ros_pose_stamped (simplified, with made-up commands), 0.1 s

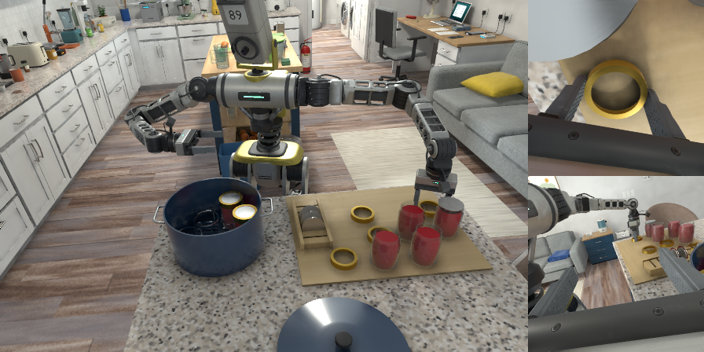R 297 -91 1129, -15 99 0, 99 15 1, 103. L 295 605 936, 0 0 -100, -15 -99 0, 72. Base. Camera 1315 364 1664, -82 -24 -53, -24 97 -7
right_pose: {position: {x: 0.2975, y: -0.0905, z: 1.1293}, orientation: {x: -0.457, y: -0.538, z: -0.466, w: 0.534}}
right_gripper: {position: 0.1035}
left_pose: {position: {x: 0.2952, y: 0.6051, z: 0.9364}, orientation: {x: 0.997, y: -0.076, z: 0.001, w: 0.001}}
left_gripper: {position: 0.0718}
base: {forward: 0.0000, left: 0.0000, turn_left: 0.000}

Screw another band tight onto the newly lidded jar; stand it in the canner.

right_pose: {position: {x: 0.2976, y: -0.0903, z: 1.1292}, orientation: {x: -0.457, y: -0.538, z: -0.466, w: 0.534}}
left_pose: {position: {x: 0.2952, y: 0.6051, z: 0.9429}, orientation: {x: 0.997, y: -0.076, z: 0.000, w: 0.002}}
left_gripper: {position: 0.0619}
